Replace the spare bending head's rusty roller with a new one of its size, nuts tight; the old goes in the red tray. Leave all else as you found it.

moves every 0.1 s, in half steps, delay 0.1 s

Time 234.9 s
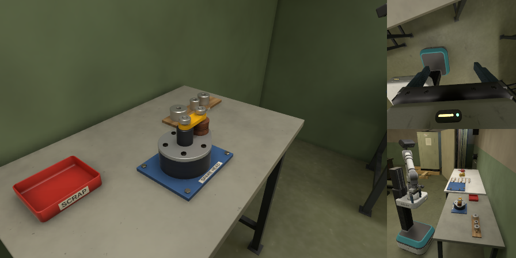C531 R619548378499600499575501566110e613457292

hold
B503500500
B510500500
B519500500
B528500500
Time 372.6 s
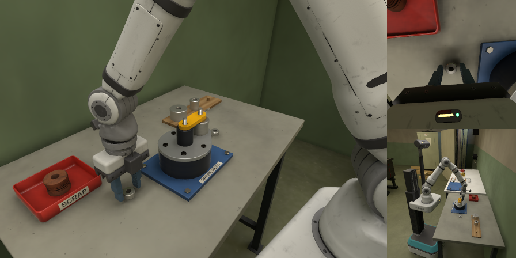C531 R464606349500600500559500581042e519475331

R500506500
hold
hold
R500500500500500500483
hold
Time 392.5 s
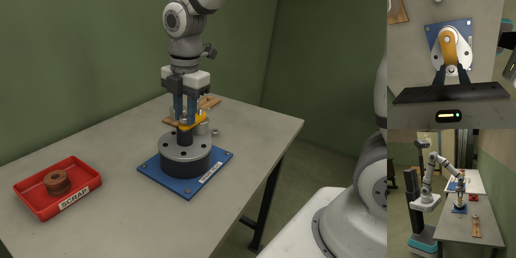C531 R496572378500600500570500429029e554459331

R498500499499622502500
R498500499499616502510
R498500499500584503507
hold
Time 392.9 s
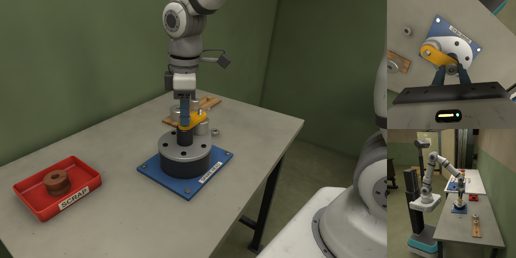C531 R496572378500600500494500400035e554459331

R500500500500468500500
R500500500500410500500
R500500500501382498500
R502500501501376498500
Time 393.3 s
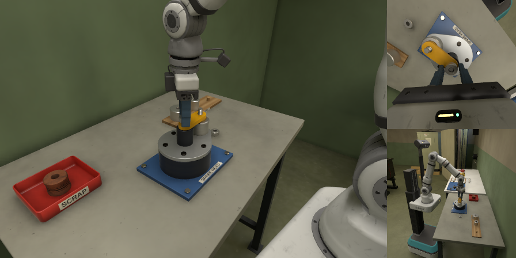C531 R496572378500600500526500403036e554459331

R500500500501376498500
R500500500498376499500
R501498498498376499500
R500498500501376498500
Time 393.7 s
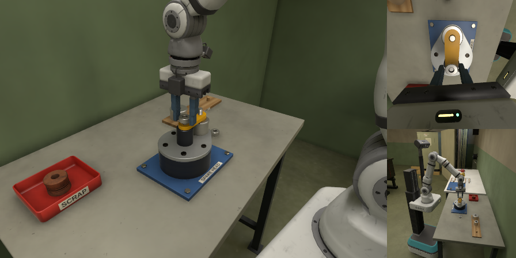C531 R496572378500600500592500460036e554459331

R500500500501376498500
R500500500501376498500
R500500500500376500500
R500500500500376500500
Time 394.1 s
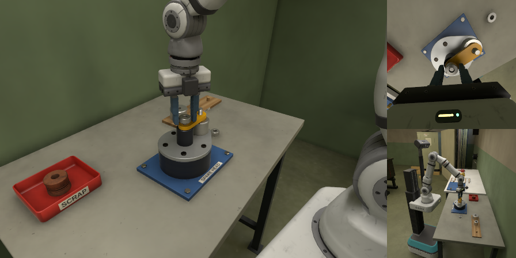C531 R496572378500600500588500547036e554459331

R500500500501376498500
R500500500501376498500
R500500500500376497500
R502500501501378498500
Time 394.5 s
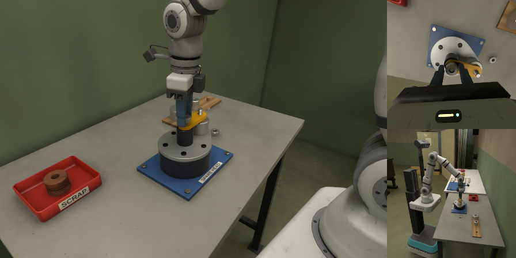C531 R496572378500600500519500598036e554459331

R500500500501376498500
R501498498501376498500
R500498500501376498500
R500500500500376500500
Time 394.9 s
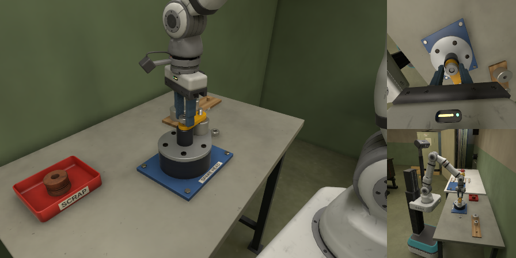C531 R496572378500600500435500576036e554459331

R500500500500376500500
R500500500501376498500
R500500500501376498500
R500500500501386498489
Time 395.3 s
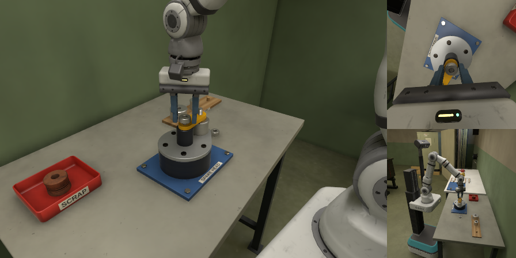C531 R496572378500600500400500497036e554459331

R500500500500426500500
hold
hold
R500500500500500500500
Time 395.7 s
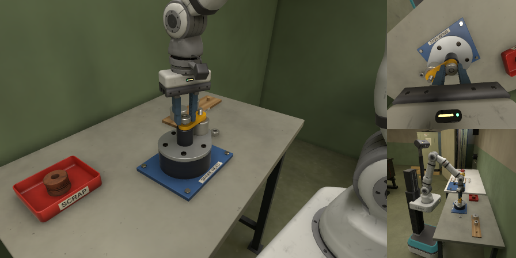C531 R496572378500600500411500454029e554459331

hold
R500500500500500500495
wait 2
R500500500500550500500
R500500500500598500500
R500500500499620502500
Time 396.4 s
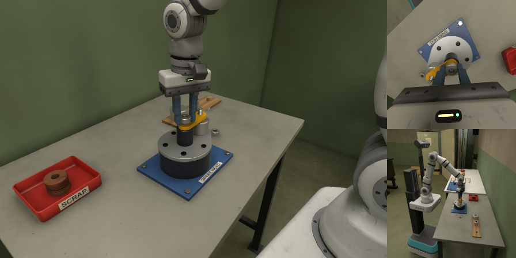C531 R496572378500600500406500466029e554459331

R500500500499622502500
R500500500499622502500
R500500500499622502500
R500500500500622503500
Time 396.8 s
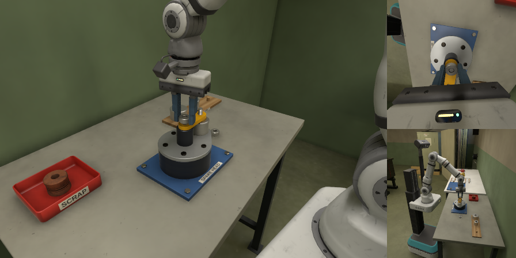C531 R496573378500600500413500550029e554459331

R500500500502622501500
R500500500500622500500
R500500500499622502500
R501500498499622502500
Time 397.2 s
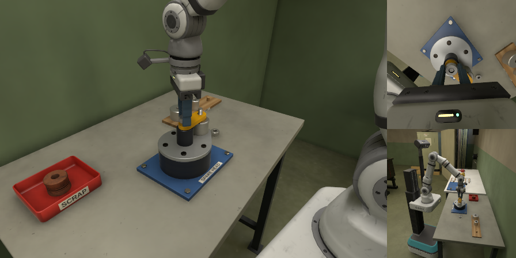C531 R496573378500600500484500599029e554459331

R501500498499622502500
R501500498499622502500
R501500498499622502500
R501500498499622502500
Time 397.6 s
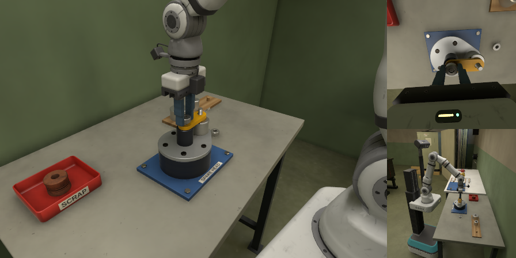C531 R496573378500600500566500575029e554459331

R501500498499622502500
R501500498499622502500
R500500497499622502500
R500500497499622502500
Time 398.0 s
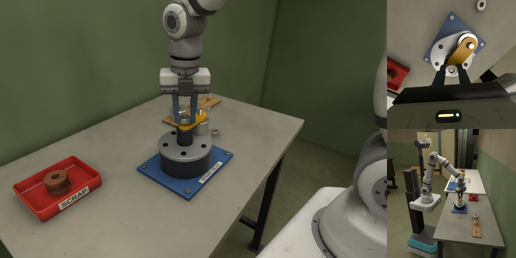C531 R496573378500600500600500497029e554459331

R500500497500622503500
R500500497500622503500
R498500499500622503500
R498500499500622503500
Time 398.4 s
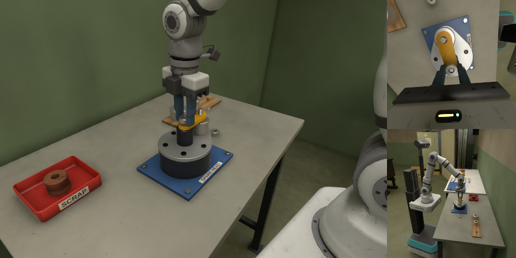C531 R496573378501600500562500421029e554459331

R498500499500614503510
R498498499500582503507
R498498499499538502500
R500498500500470500500
